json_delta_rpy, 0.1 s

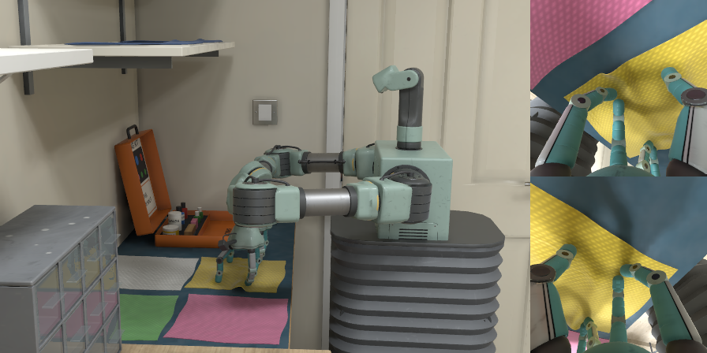R 432 -61 18, -1 0 -100, -100 2 1, 48, tips 0 -73 147, 10 5 146, -10 5 146. L 436 97 19, -1 0 -100, 100 -2 -1, 48, tips 0 73 147, 10 -6 146, -10 -6 146. Base. Camera 211 1718 643, 11 -97 -21, -99 -11 0

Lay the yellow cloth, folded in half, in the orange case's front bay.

{"right": {"position": {"x": -0.4, "y": 0.0, "z": -1.9}}, "left": {"position": {"x": -0.2, "y": -0.3, "z": -2.3}}}
